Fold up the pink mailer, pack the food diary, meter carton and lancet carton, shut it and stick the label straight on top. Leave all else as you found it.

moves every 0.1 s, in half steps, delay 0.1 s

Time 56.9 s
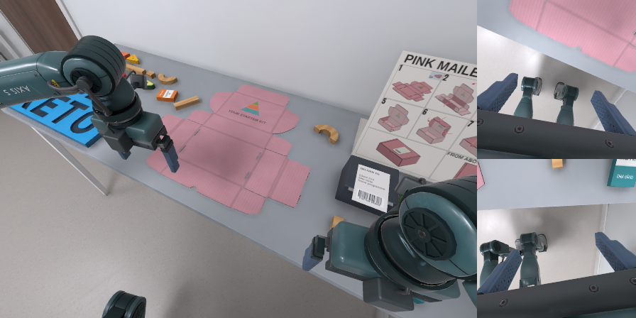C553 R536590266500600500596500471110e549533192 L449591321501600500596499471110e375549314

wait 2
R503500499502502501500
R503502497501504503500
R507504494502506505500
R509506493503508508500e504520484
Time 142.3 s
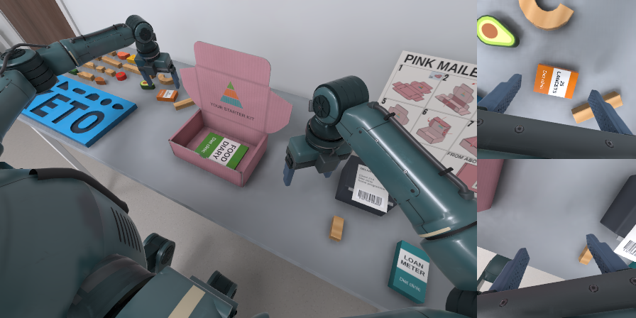C553 R540604315500600500599500515086e562561242 L424619434502599517599500486100e371566370

R587500431500536500500
R587500431498536499500
R587500431498536499500
R586500433500536500500
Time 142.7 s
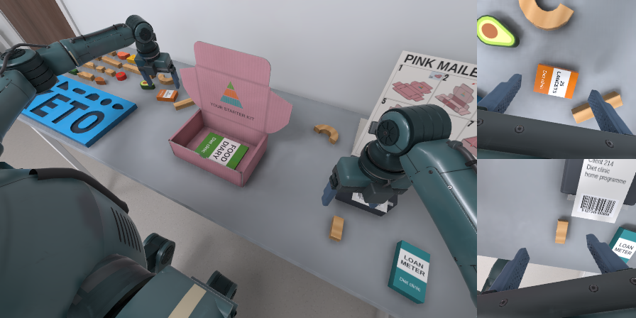C553 R556604301500600500600500490086e561563228 L424619434502599517599500486100e371566370

R587500431500538500500
R585502430498538499500
R585510432498536499500
R578524438500534500500
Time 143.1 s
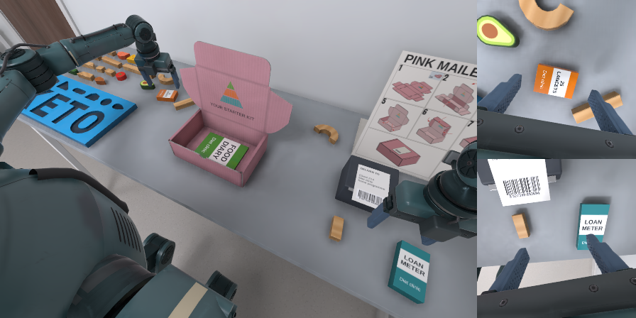C553 R578605284500600500591500459086e557564213 L424619434502599517599500486100e371566370

R553548458501524498500
R525566480499512497500
R509560493
R503542499
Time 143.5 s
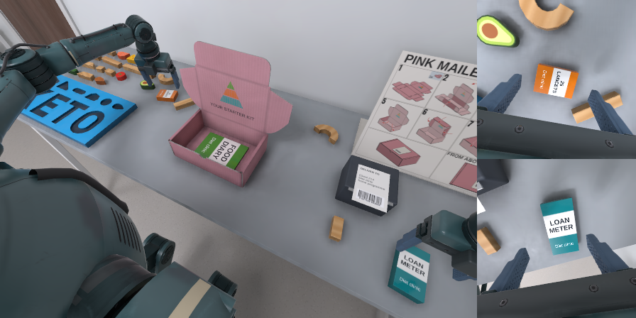C553 R588615276500600500584500446086e555564209 L424619434502599517599500486100e371566370

R500522500
hold
hold
hold
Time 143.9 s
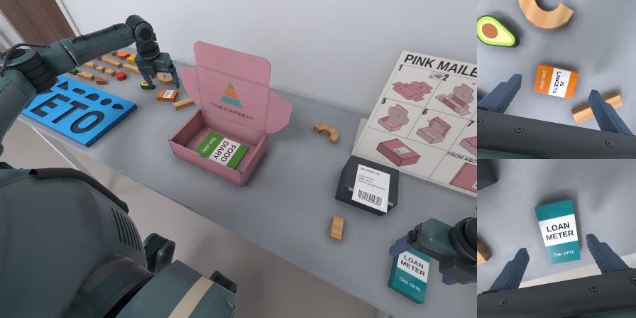C553 R588620276501600500584499446086e555565209 L424619434502599517599500486100e371566370

R505514498502502501500
R510532495501504503500
R509546495499504502500
R503550499
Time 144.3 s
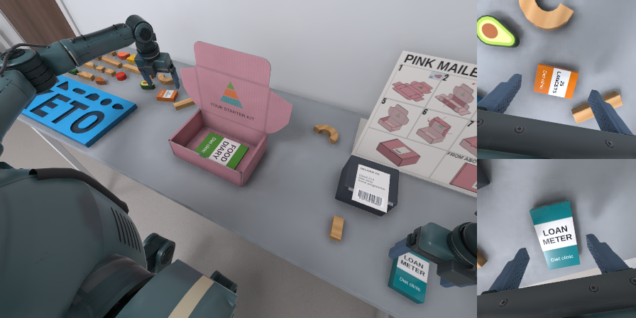C553 R589626275499600500583500444086e555565210 L424619434502599517599500486100e371566370

R500540500
R500526500
R500512500
hold
